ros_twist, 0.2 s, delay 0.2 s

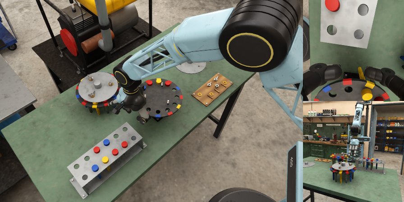R 765 -117 171, 0 0 -100, 93 -36 0, 37, tips 0 -31 158, 30 117 163, 0 29 160, -30 112 167. Base. Camera 499 382 1036, 21 -56 -80, -94 -35 0

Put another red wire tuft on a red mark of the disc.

twist: {linear: {x: -0.005, y: 0.200, z: -0.038}, angular: {x: -0.01, y: -0.01, z: -0.25}}
gripper: {position: 0.036}
thumb: {thumb_x: 0.000, thumb_y: 0.000, thumb_z: 0.000}
index: {index_x: 0.000, index_y: 0.000, index_z: 0.000}
middle: {middle_x: 0.000, middle_y: 0.000, middle_z: 0.000}
ring: {ring_x: 0.000, ring_y: -0.003, ring_z: 0.006}
cmd_vel: {linear: {x: 0.000, y: 0.000}, angular: {z: 0.00}}
